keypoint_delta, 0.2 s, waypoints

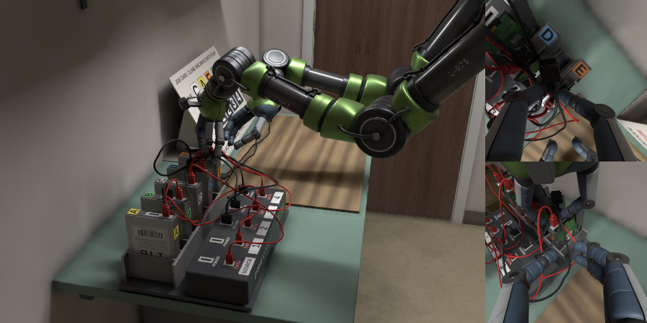R -28 512 1211, -64 64 -42, -54 0 84, 23, tips 0 -21 146, 12 20 146, -12 20 146. L -106 516 1168, -24 97 -6, -42 -5 91, 13, tips 0 -4 138, 12 -18 146, -12 -51 147. Base. Camera 690, -1 43 90, 100 2 0

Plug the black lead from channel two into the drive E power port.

R499500500498499503503499495t500502500i500498500m500498500 L500501498500500506503501498t500500500i500498503m500500500 B500500500
